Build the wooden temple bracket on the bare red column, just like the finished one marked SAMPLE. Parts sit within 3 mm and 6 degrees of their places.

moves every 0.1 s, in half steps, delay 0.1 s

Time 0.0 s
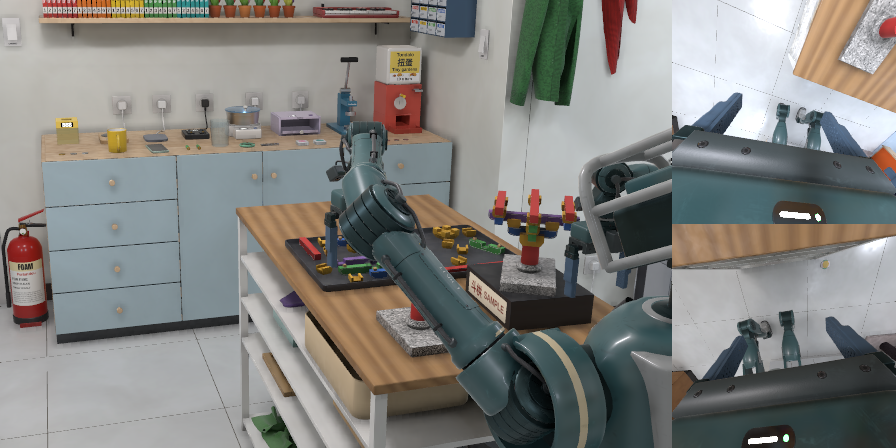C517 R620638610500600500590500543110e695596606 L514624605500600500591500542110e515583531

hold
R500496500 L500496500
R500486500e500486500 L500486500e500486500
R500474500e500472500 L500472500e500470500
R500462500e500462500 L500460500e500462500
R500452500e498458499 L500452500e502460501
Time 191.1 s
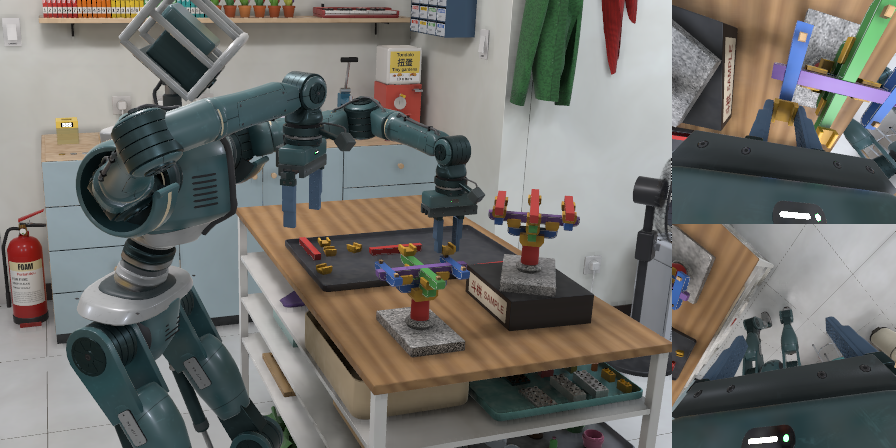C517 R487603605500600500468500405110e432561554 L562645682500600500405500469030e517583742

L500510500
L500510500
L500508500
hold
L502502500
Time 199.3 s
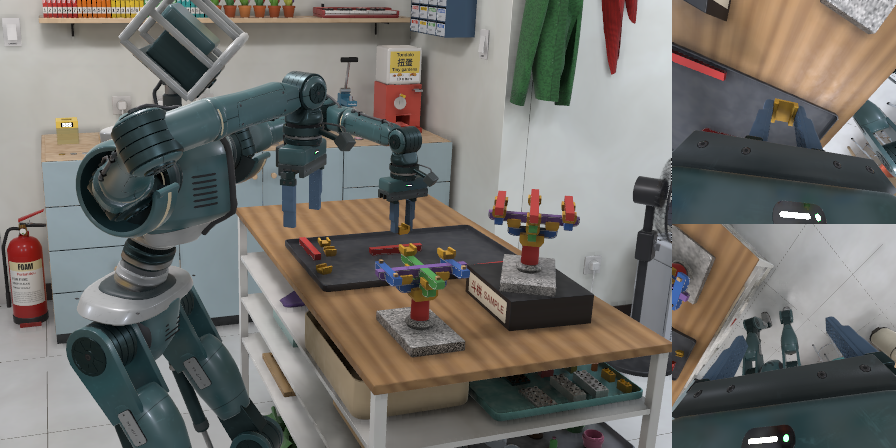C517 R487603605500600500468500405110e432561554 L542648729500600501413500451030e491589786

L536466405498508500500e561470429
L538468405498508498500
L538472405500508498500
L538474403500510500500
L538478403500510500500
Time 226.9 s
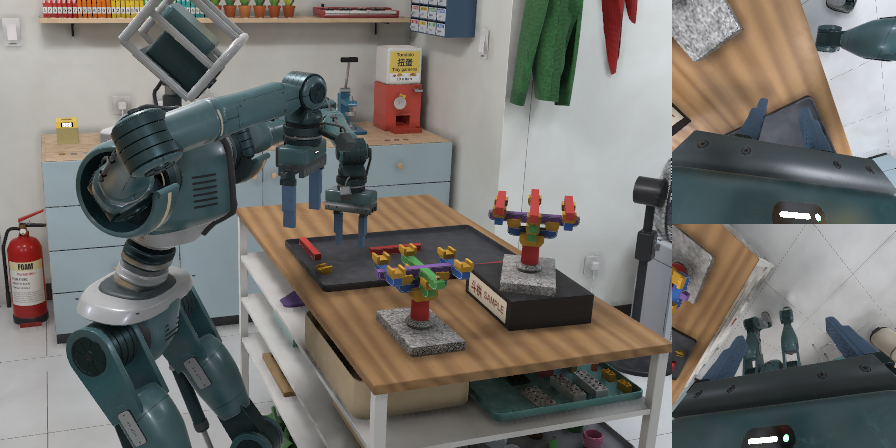C517 R487603605500600500468500405110e432561554 L510654716500600499409500542045e488591788

L468540593502530500500
L468540591500530500500
L466542589500532500500e378540528
L469546587502532500500
L473548578502528500500
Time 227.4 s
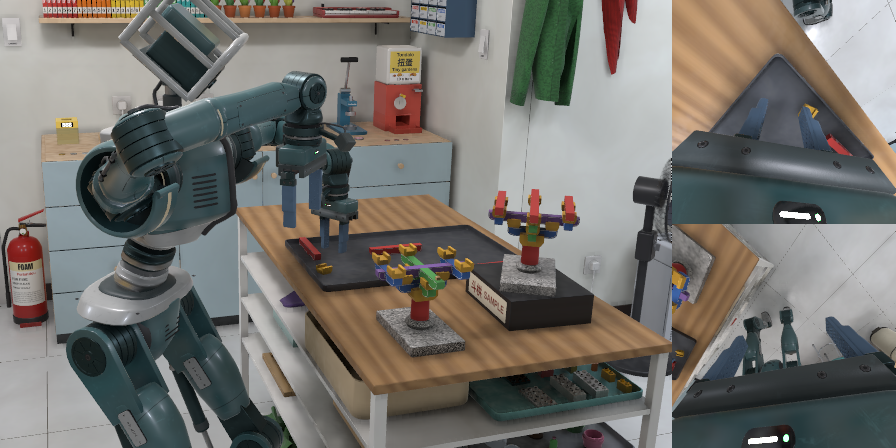C517 R487603605500600500468500405110e432561554 L500665742500600499426500567045e456602802

L477548564502524500500
L487540538500514500500
L496528516
L500514506502502500500
L500504502
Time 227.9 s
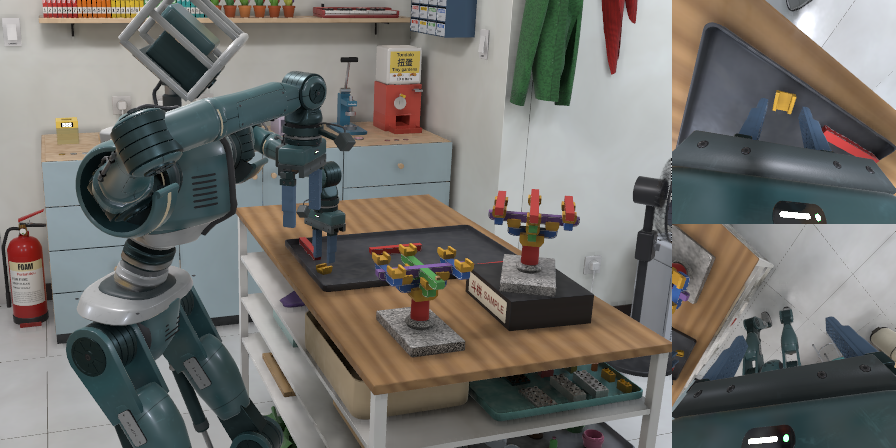C517 R487603605500600500468500405110e432561554 L495677756499600500438500579045e440603803

L500500500500500500500
hold
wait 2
L500506498
L502512498
L502520500
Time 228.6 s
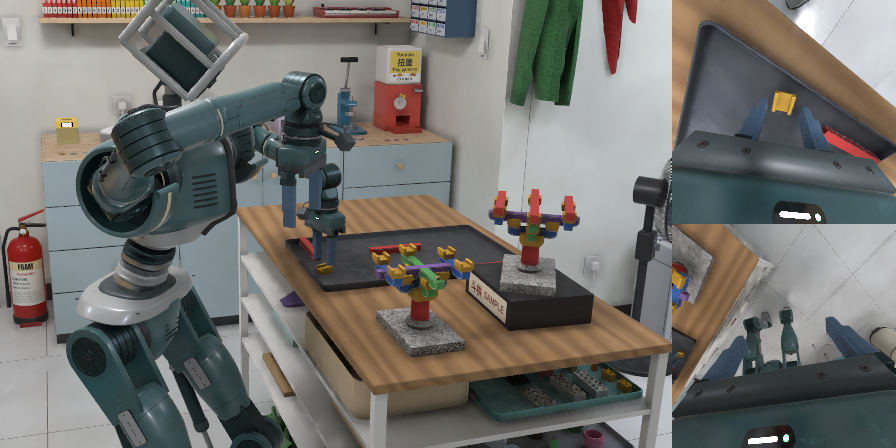C517 R487603605500600500468500405110e432561554 L495678756500600500439500579045e441603803

L500526500
L500522500
L500516500e512492500
Le510490500
hold
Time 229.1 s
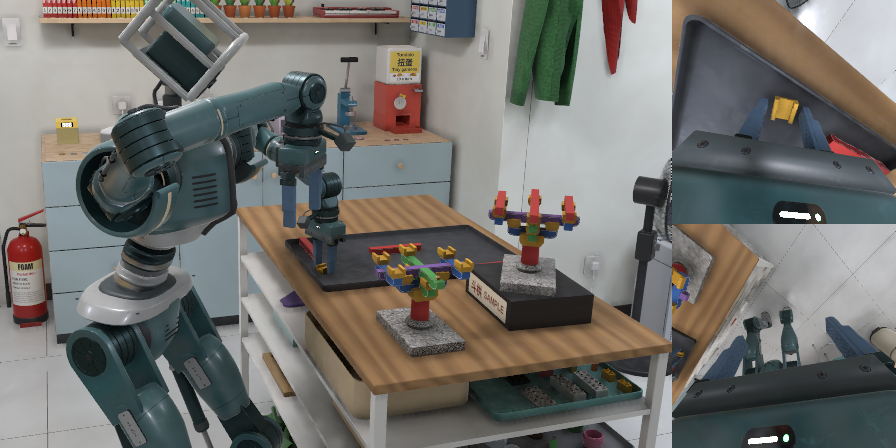C517 R487603605501600500468500405110e432561554 L495683756499600500439500579045e444602803

hold
L500500500500500500481
hold
hold
hold
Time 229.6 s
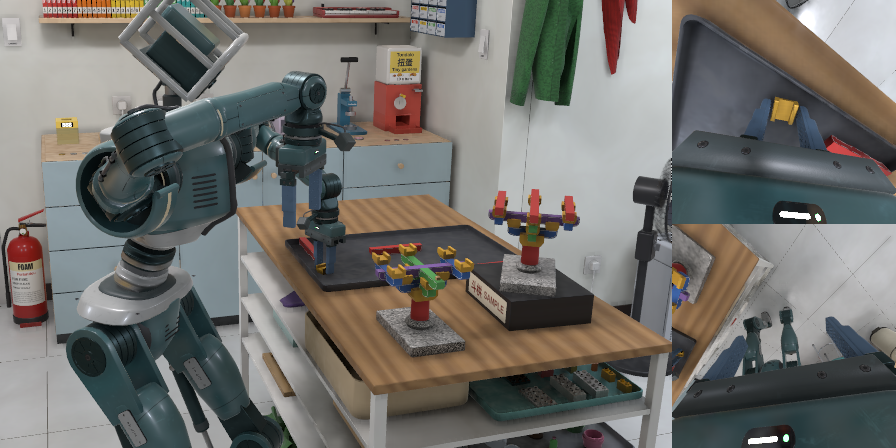C517 R487603605500600500468500405110e432561554 L495684756499600500439499579032e445601803

hold
hold
L500488500500500500495
L500472496
L506452484500496500500
L517438470500490500500
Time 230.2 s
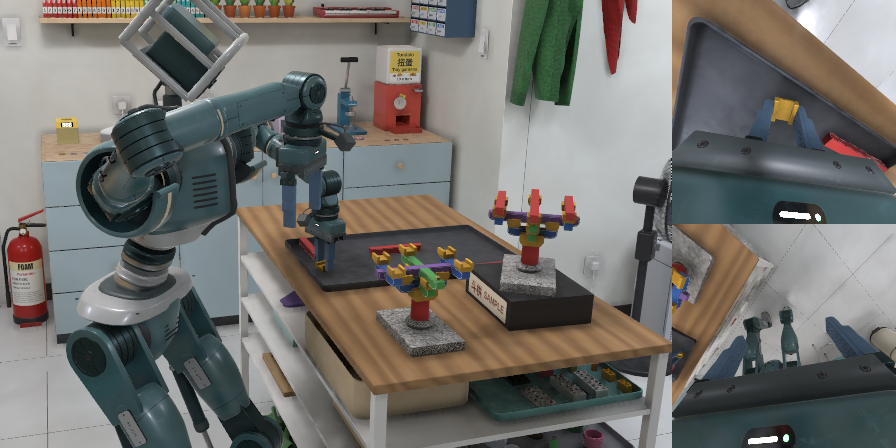C517 R487603605500600500468500405110e432561554 L495681755500600500439500579030e443601803

L527434450500482500500
L535438435500476500500
L539442427500472500500
L541446423500472500500
L541448423500474500500
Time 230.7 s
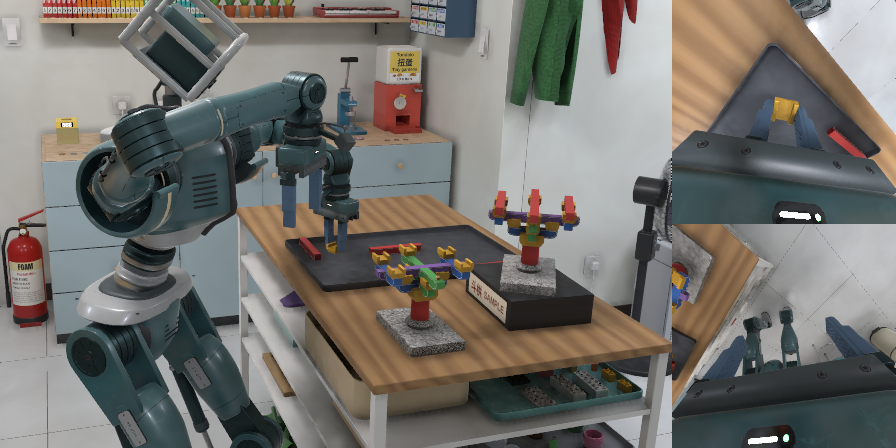C517 R487603605500600500468500405110e432561554 L503663741500600500425500566030e460600801

L541448423498474500500
L541448423498472500500e591462452
L541450423500472500500
L541454421500472500500
L541458419498474500500
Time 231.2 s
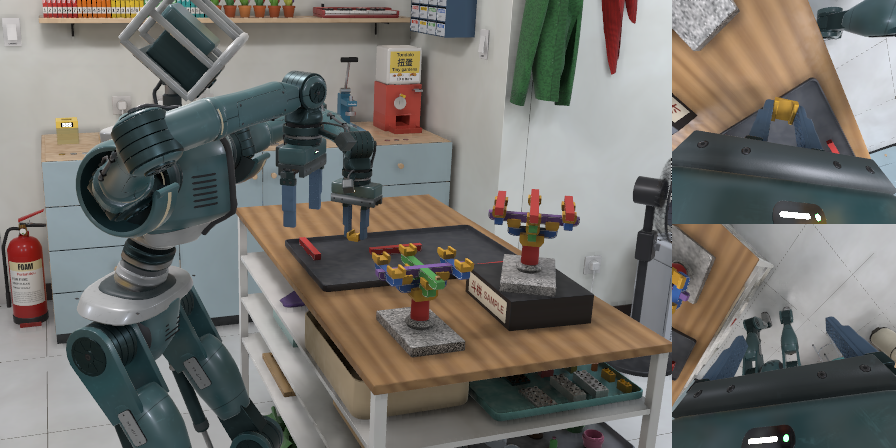C517 R487603605501600500468500405110e432561554 L515649719500600500411500545030e487590789

L545462417498474498500
L545468415500472498500e561462423
L545474413500472500500
L547478413498474500500
L545484413498474500500
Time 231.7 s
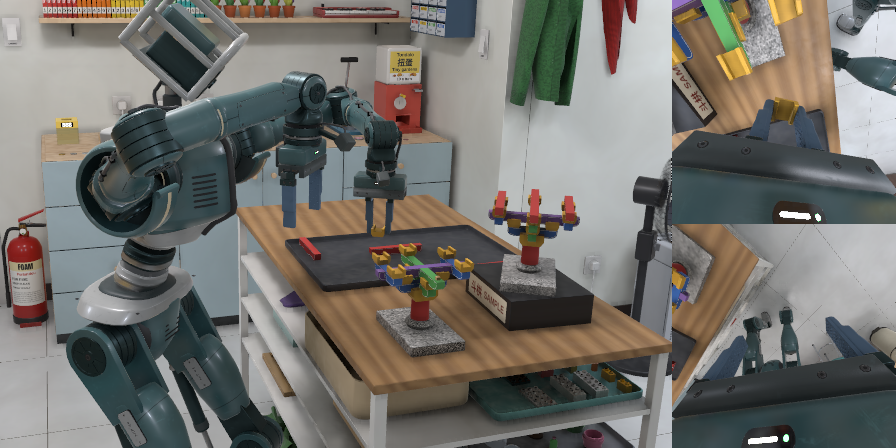C517 R487603605500600500468500405110e432561554 L527639696500600501402500519030e506580767

L547488413500474498500
L548494411500474498500
L548498409498474498500e526492406
L548500411498474498500e520494402
L549502413498472498500e514500402
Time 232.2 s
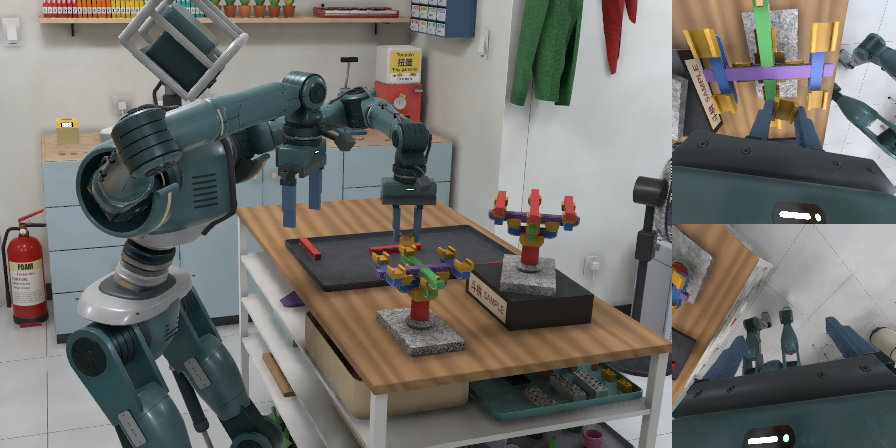C517 R487603605500600500468500405110e432561554 L540636671500600500400500494030e516577742

L547508415498474498500
L543514421500476498500
L533522441500484498500
L523528464498492498500
L512524486498496498500
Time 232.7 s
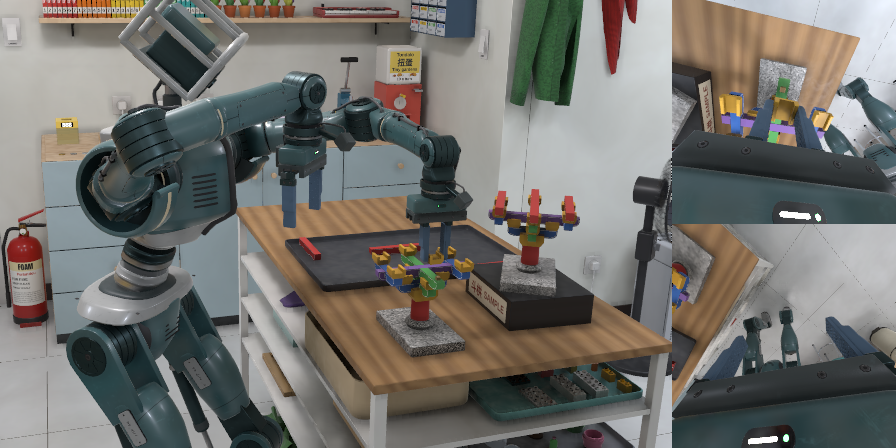C517 R487603604500600500468500405110e432561554 L552639649500600501404500472030e518580716

L504518496500498500500
hold
hold
hold
hold
hold
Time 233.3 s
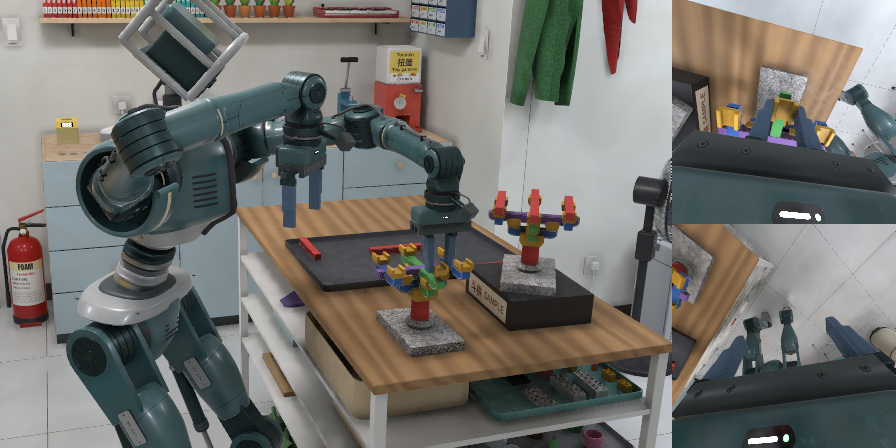C517 R487603605500600500468500405110e432561554 L553643647500600500405500470030e518583713

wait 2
L502504500
L502508500
L500508500
L500506500
L500506500
L500508500
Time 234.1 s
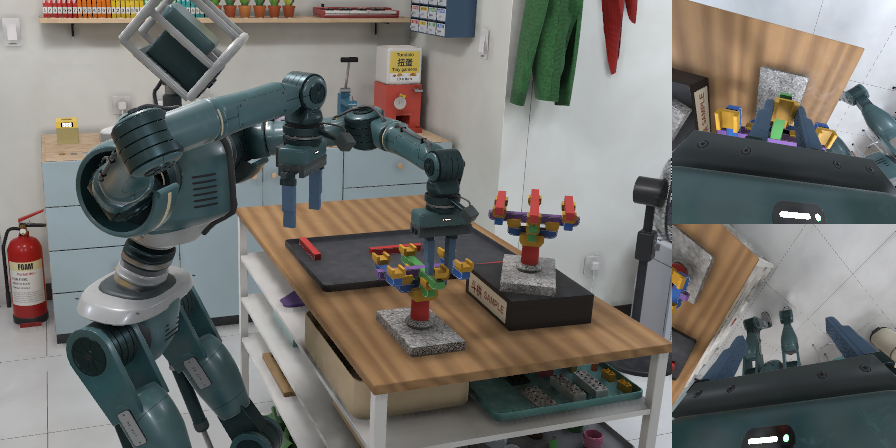C517 R487603605500600500468500405110e432561554 L554645647500600500405500470030e518584713

L500508500
L502508500
L502506502
L500504502500498500500
hold
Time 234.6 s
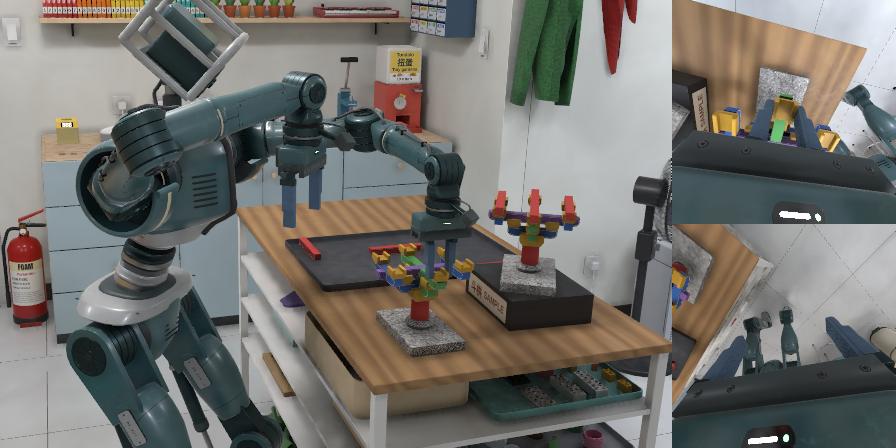C517 R487603605500600500468500405110e432561554 L554646647500600500405500470030e519585713

hold
hold
L500500500500500502510
hold
L500500500
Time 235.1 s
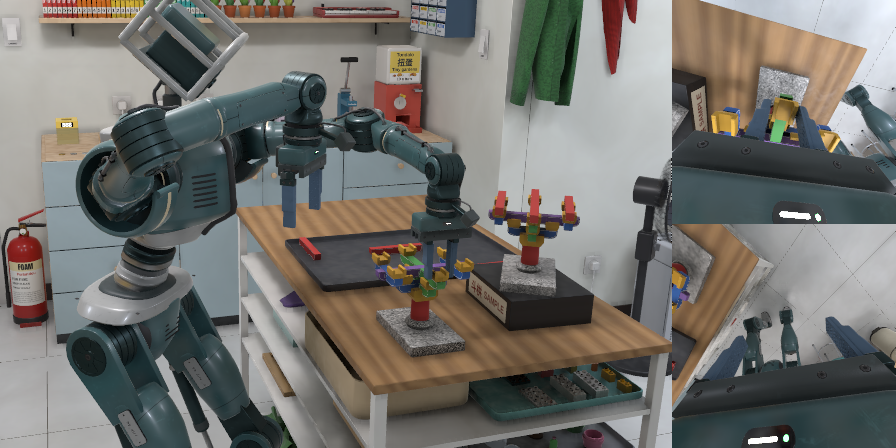C517 R487603605500600500468500405110e432561554 L554647647500600500405500469039e519585713

hold
L500494500
L500482500
L500468508500498498500e498476508
L500456522498494498500
L501458546496486500489
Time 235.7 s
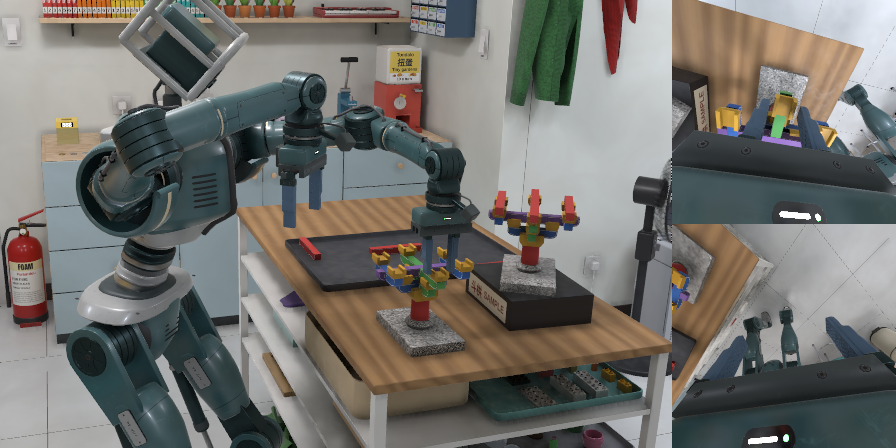C517 R487603604500600500468500405110e432561554 L554643648500600500405500468040e518582714

L503472572496476500500
L507486588494468500500
L506492592492466500500e490490598
L508498590492466500500e484494594
L510500590492466500500e483502588
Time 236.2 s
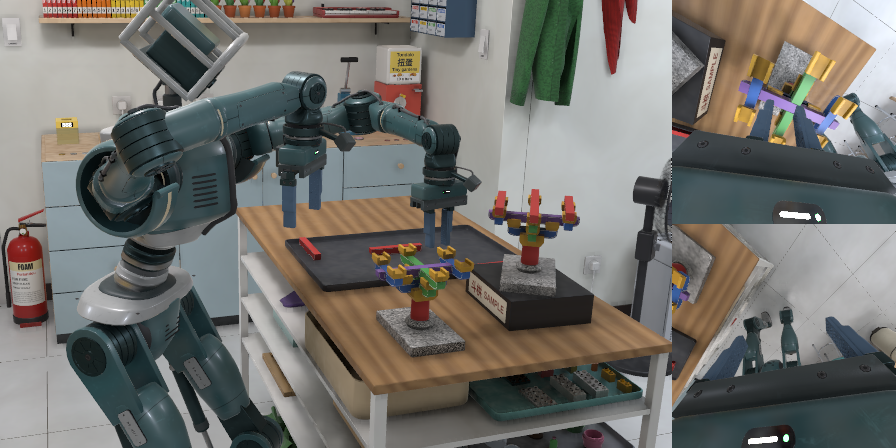C517 R487603605500600500468500405110e432561554 L555636668502600495415499447029e517578736

L512504590492466502500e479508584
L514506590492466502500e475510578
L516510590492466502500e473514572
L519514588492466502500e471514566
L521518586492466502500
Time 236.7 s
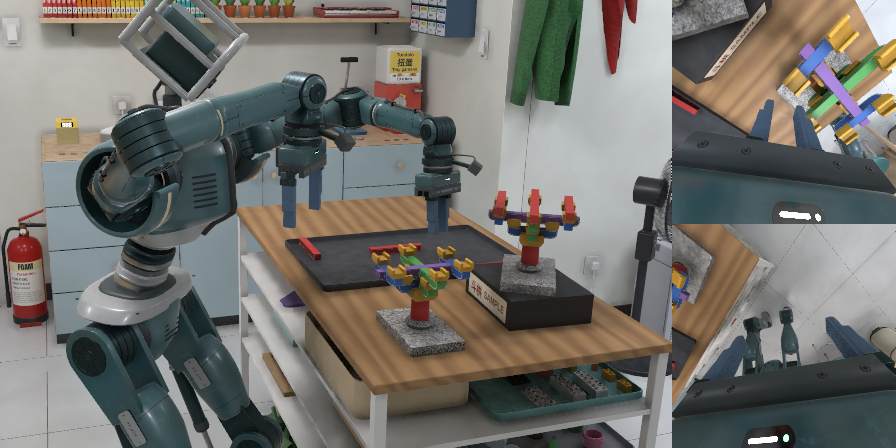C517 R487603605500600500468500405110e432561554 L558637693504599488437493423029e511580759

L523522584492466504500
L525528584492468504500
L527530582492468504500
L527534578490466504500
L529538576490466504500
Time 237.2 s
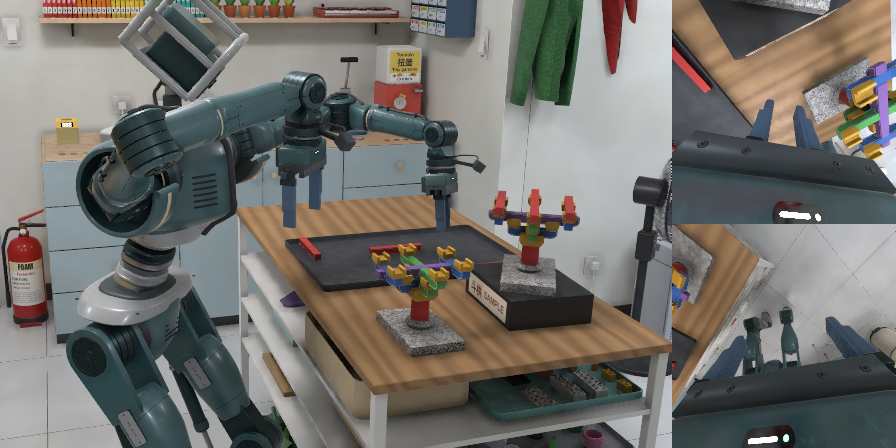C517 R487603605501600500468500405110e432561554 L565644716506598481465484408029e503586774

L529542576492466504500e486516520
L531542575492466506500e488512514
L533542575490468506500e494516508
L533544573490468506500e500520502
L535546573490466506500e504520496
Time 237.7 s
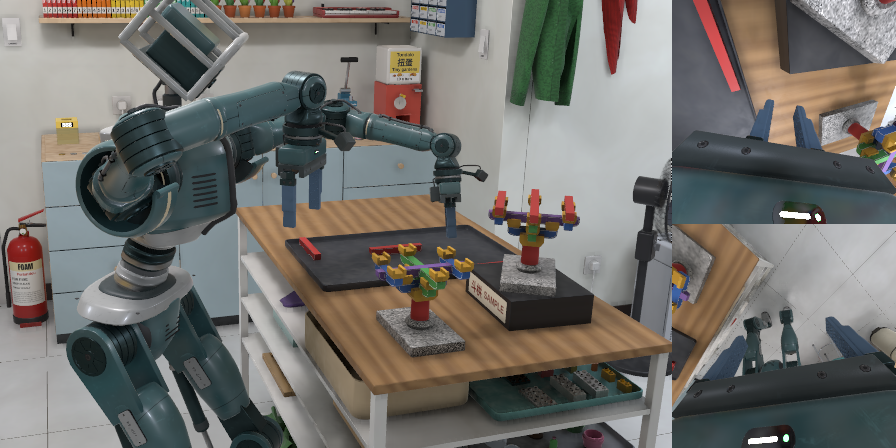C517 R487603605501600500468500405110e432561554 L573655737508596474498474403029e499591779

L537548571490468506500
L533550565490470506500
L529550552492474506500
L519544536496482504500
L510534518498492502500
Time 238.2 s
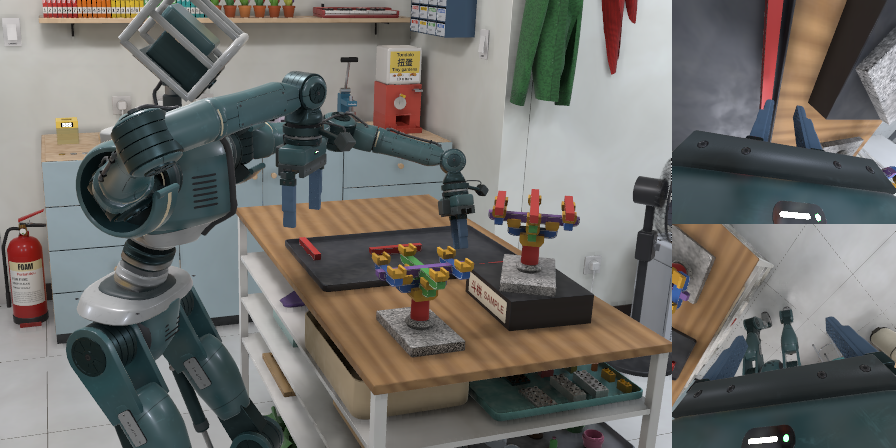C517 R487603605501600500468500405110e432561554 L582669756511594468527466410029e503599774

L504520506
L502508500
hold
hold
hold
hold
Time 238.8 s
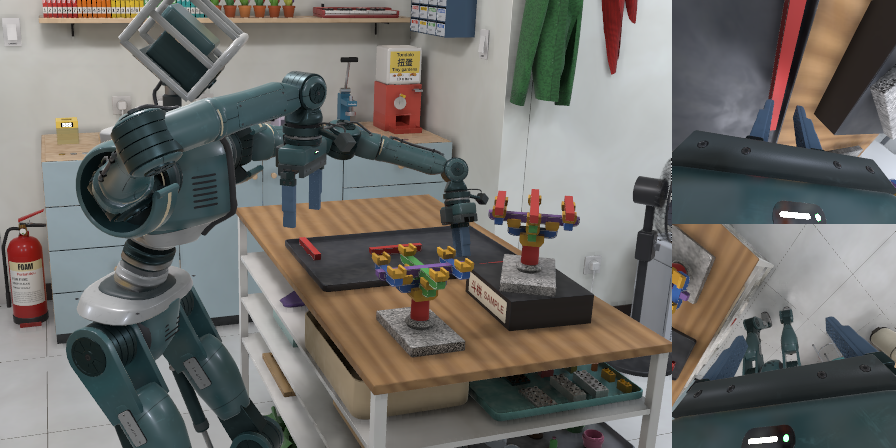C517 R487603605500600500468500405110e432561554 L583674758511594467531466411029e505602772

L500508500500498500500
L500518500
L500528500
L500534500502498500500
L500530500
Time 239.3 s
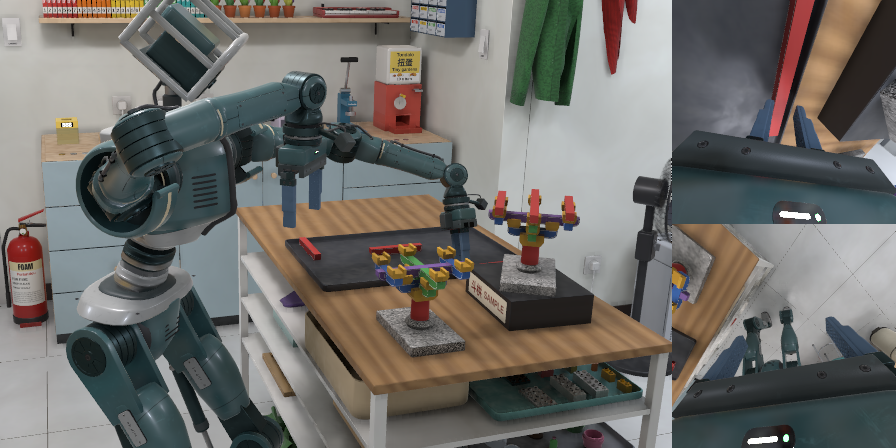C517 R487603605500600500468500405110e432561554 L583678758511594468532466412029e505604771

L500522500
hold
hold
L500500500
L500500500500500500485
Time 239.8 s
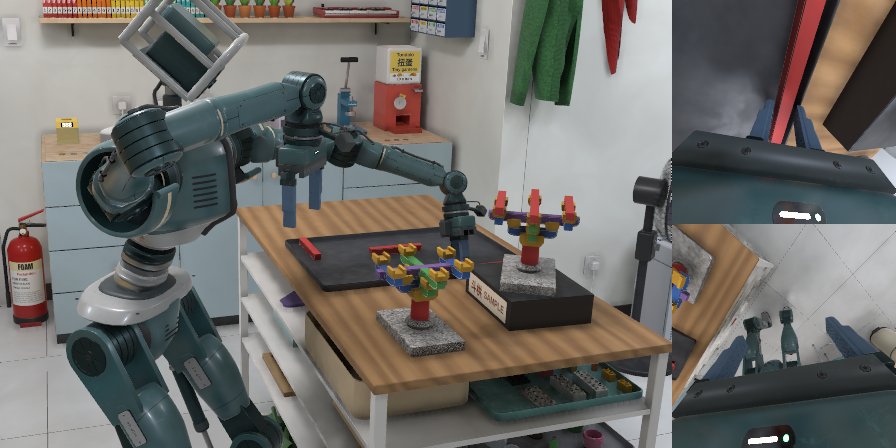C517 R487603605500600500468500405110e432561554 L583682758511594468532466412029e506606769

hold
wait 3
L500502500500500500494
hold
hold
L500490500
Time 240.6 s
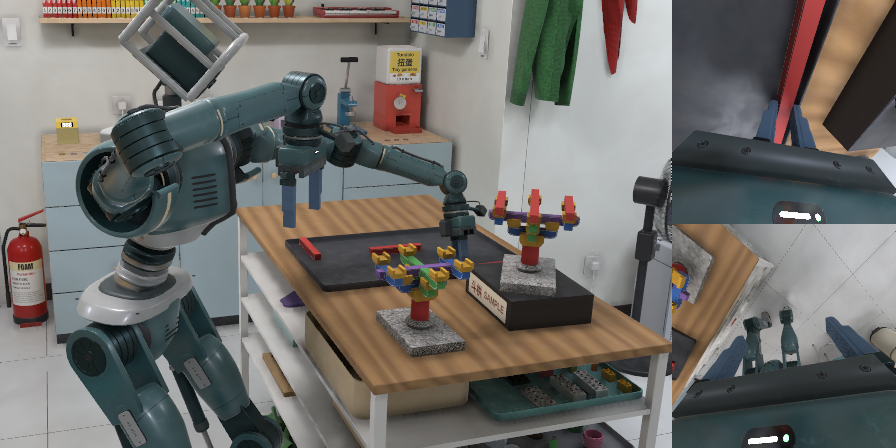C517 R487603604500600500468500405110e432561554 L583682758511594468532466412019e506606769

L498478498
L490464492
L478458484502502500500e479462534
L457466467508502502500
L437478451512502504500
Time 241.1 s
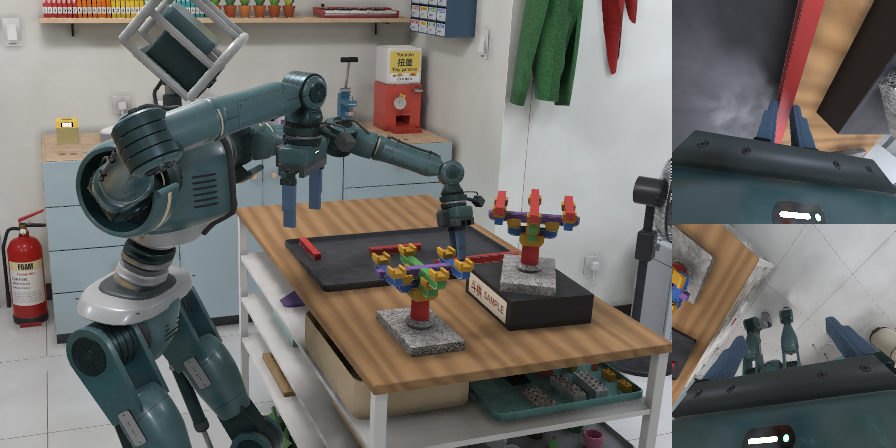C517 R487603605500600500468500405110e432561554 L580674756511595470532468411018e503601774

L429490445516502506500
L427496443516502506500
L425500441516502506500
L423500441514502506500
L423500441514502506500
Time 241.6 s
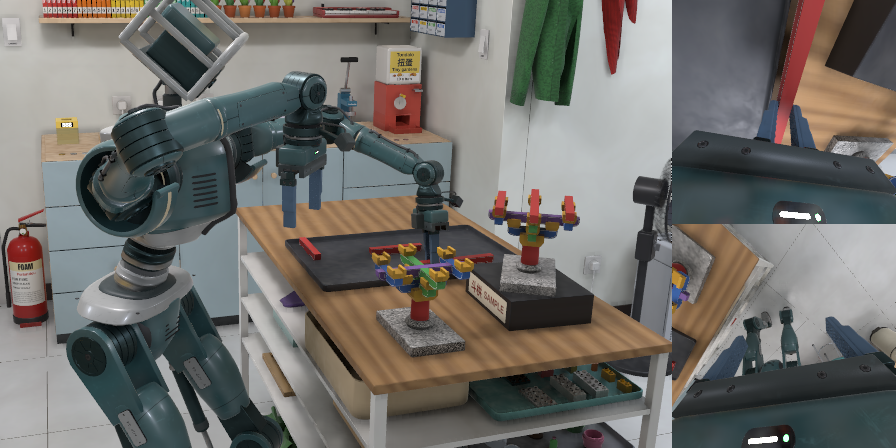C517 R487603605500600500468500405110e432561554 L560672740506599484532483407018e495595783

L425502443516502506500e504486494
L429506443516502506500
L435510447514502506500
L449520461510502506500
L468526475
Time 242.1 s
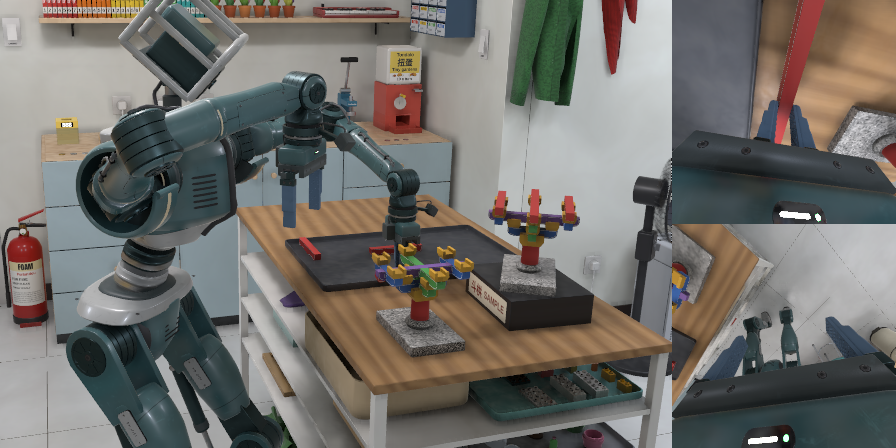C517 R487603604500600500468500405110e432561554 L540674724501600498530498405018e496593782

L486524488
L496518496500500500500
L500508500
hold
hold
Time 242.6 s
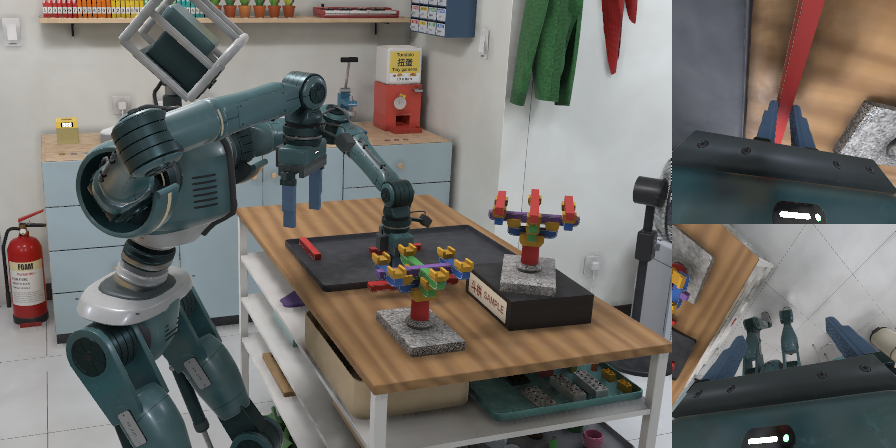C517 R487603605500600500468500405110e432561554 L537679722500600499530499405018e499594779

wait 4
L500504500
L500510500
L500514500502500500500
L500516502
L500512502
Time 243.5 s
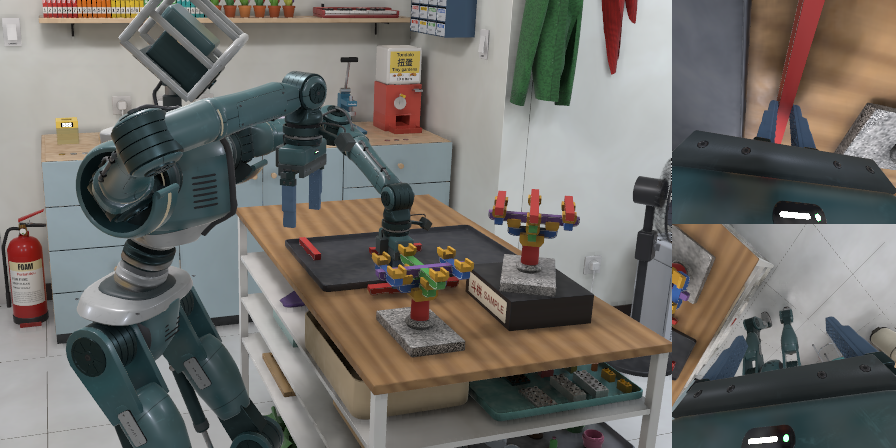C517 R487603605500600500468500405110e432561554 L537681722500600500530500405018e499595779

L502508500
hold
L500502500500498500500
hold
hold
L500504500500500500510
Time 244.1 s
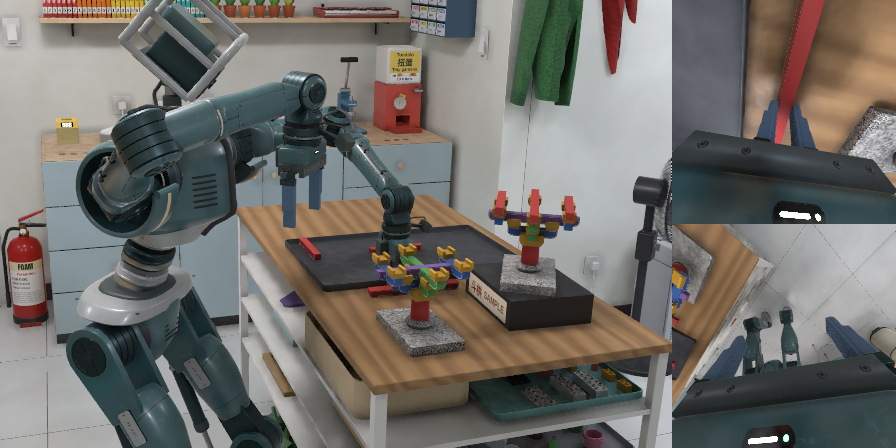C517 R487603605500600500468500405110e432561554 L537682722500600500531500405018e500595778

L500504500500500500509
hold
hold
L500498500
L500490500
L500478500
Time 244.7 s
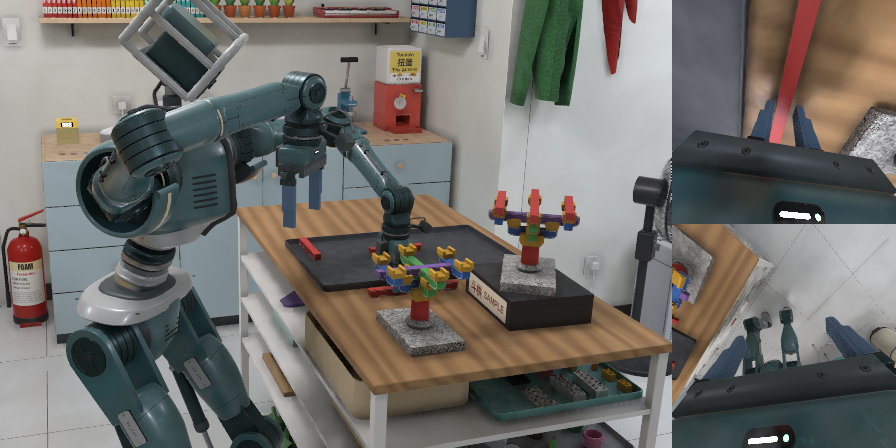C517 R487603605500600500468500405110e432561554 L537683722500600500531500405027e500595778

L500464500
L500456500500500500506
L502464502
L504480502
L504504502
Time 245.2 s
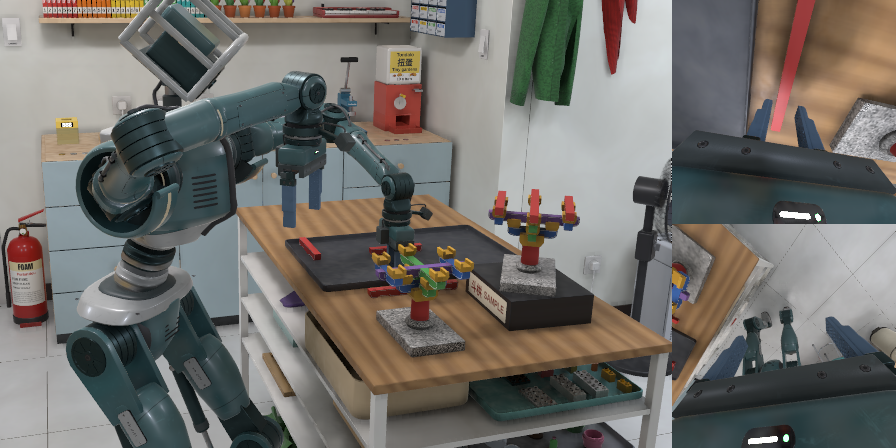C517 R487603605500600500468500405110e432561554 L538674723500600500531500405033e498593781

L504524502e506500494
L502528500
L502522500
L500512500
hold
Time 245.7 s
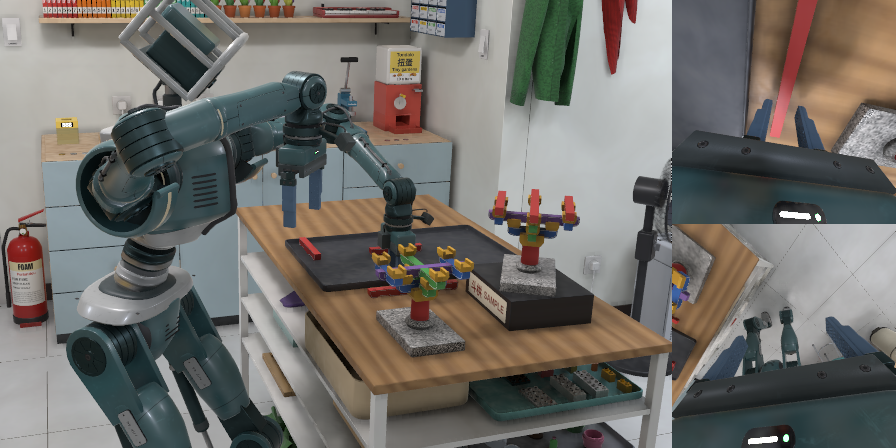C517 R487603605500600500468500405110e432561554 L538678723500600500531500405033e499594779

hold
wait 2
L500506502
L502514502
L502522502
L500526500
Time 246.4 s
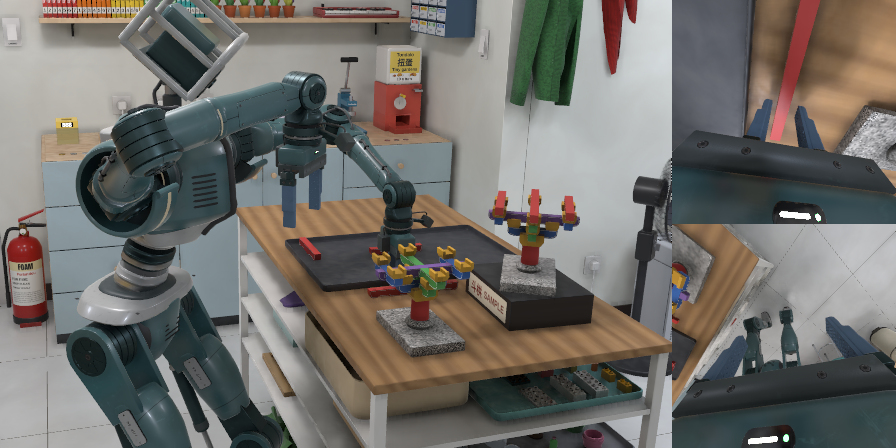C517 R487603605500600500468500405110e432561554 L538680723500600500531500405033e499594779

L500522500
L500514500498500500500
L500506500
hold
hold
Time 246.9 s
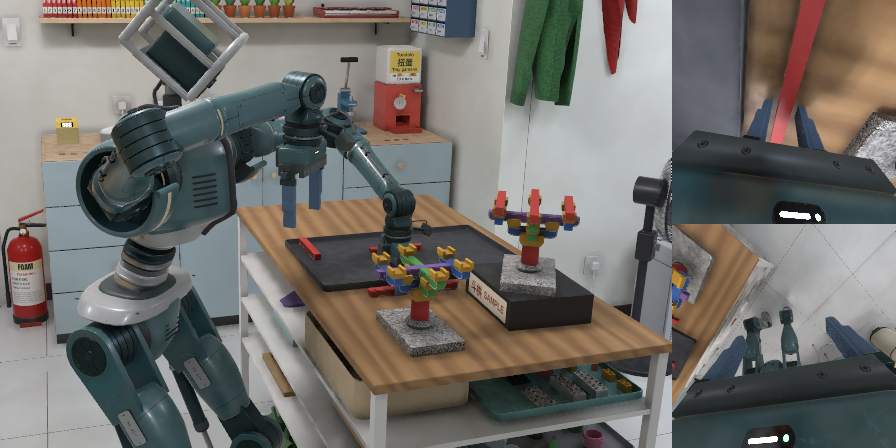C517 R487603605500600500468500405110e432561554 L539685723500600499531499405033e500596778

L500500500500500500481
hold
hold
hold
hold
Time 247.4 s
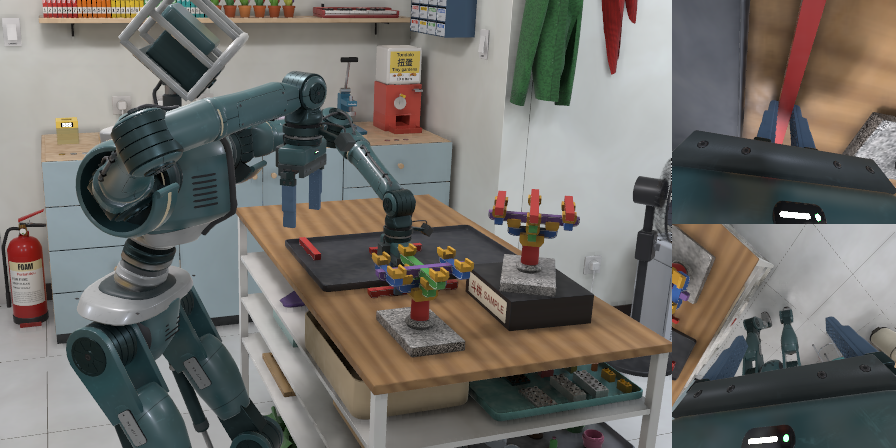C517 R487603605500600500468500405110e432561554 L539685723500600499531499405017e500596778

hold
L500500500500500500496
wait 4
L500488500
L500472500
L500446500
L498424498
L496410496e486470512
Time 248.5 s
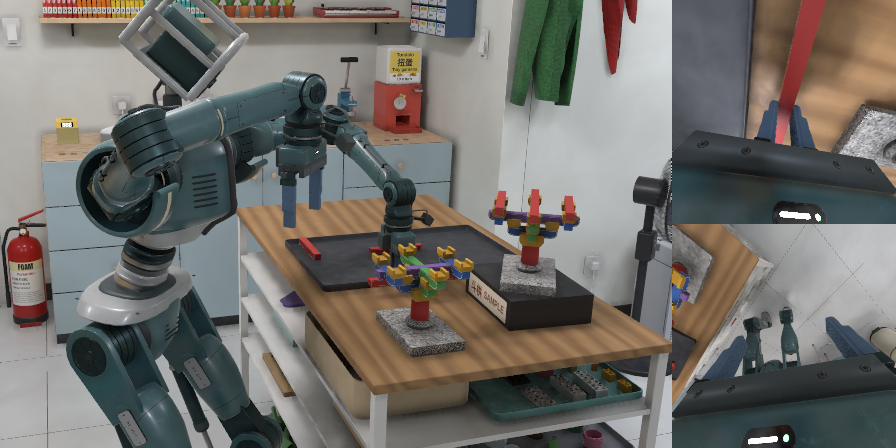C517 R487603605500600500468500405110e432561554 L539676723500600499531499405017e498594780

L496402492
L494400486
L490402480
L487408470
L485418460502502500500
